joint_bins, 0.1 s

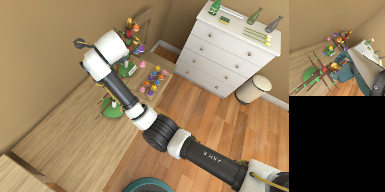R joints 57 9 68 -27 -103 48, 601 -398 404, 0 0 -100, 42 -91 0, 38, tips 15 20 125, 23 74 126, 7 73 126, -10 41 59, -22 40 54. Torso joints 448. Base. Camera 341 -32 904, 13 -52 -84, -86 -48 16

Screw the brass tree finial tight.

122 138 142 161 132 95 97 128 128 128 128 128 128 128 128 128 128 128 128 127 129 128 128 128 128 128
